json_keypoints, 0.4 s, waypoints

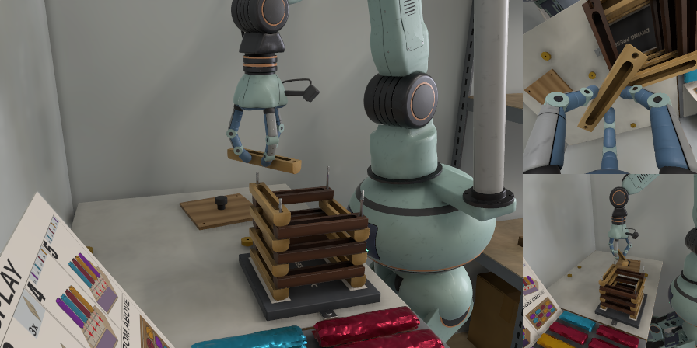R 317 105 219, 0 -1 -100, 80 60 -1, 34, tips 0 -27 147, 20 12 146, -21 12 147. Base. Camera 537 885 444, -26 -92 -31, -96 27 0
{"arm": {"points": [317.6, 106.5, 339.2, 295.7, 89.0, 219.4, 338.5, 121.4, 218.9], "thumb": [0.0, -26.6, 147.1], "index": [20.5, 12.0, 146.3], "middle": [-21.2, 11.7, 146.6]}, "base": [0.0, 0.0, 0.000]}

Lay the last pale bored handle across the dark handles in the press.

{"arm": {"points": [247.3, 169.1, 344.6, 226.7, 165.1, 224.8, 265.2, 172.4, 224.3], "thumb": [0.0, -9.1, 139.8], "index": [15.1, -0.3, 141.7], "middle": [-16.9, 0.7, 142.9]}}
